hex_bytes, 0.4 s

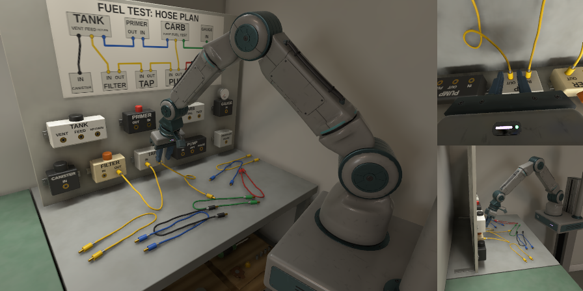R -188 404 872, -25 92 30, -76 1 -65, 28. Camera 509, 2 37 93, 100 -4 0

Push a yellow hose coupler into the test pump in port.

98E7D660C9487D1AF8BDD
